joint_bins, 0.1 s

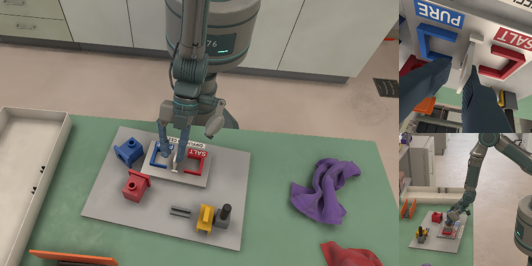R joints 14 50 121 1 -24 0, 581 -138 71, 52 -14 -85, 26 97 0, 22. Torso joints 313. Camera 970 -149 760, -56 9 -83, 6 100 7

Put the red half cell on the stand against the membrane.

128 126 130 129 128 128 62 128
